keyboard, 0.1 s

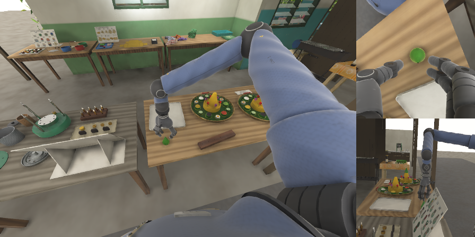R -85 673 494, 0 100 0, -92 1 38, 54, tips 0 -39 177, 15 37 178, -15 37 178. Base. Camera 1548, 0 72 69, 100 0 0

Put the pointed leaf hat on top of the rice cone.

> f1
